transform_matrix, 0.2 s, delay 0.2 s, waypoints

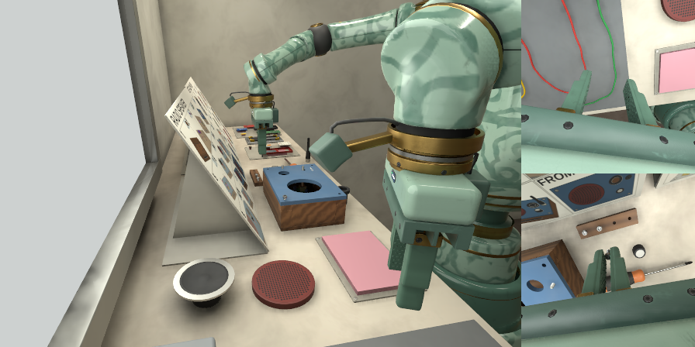R 527 -194 893, 0 0 -100, 9 -100 0, 8. L 409 391 934, 1 0 -100, -27 -96 0, 44. Base. Camera 556 629 1145, -3 -93 -37, -100 4 -3
right matrix: 0.996 0.085 0.001 0.527 0.085 -0.996 -0.001 -0.194 0.001 0.001 -1.000 0.893; gripper: 0.008
left matrix: 0.962 -0.273 0.005 0.409 -0.273 -0.962 -0.002 0.391 0.006 0.001 -1.000 0.934; gripper: 0.044
base: 0.000 0.000 0.000

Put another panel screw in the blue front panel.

right matrix: 0.962 0.272 -0.011 0.455 0.272 -0.962 -0.003 -0.149 -0.011 0.000 -1.000 0.925; gripper: 0.000
left matrix: 0.962 -0.274 0.006 0.409 -0.274 -0.962 -0.002 0.391 0.006 0.001 -1.000 0.934
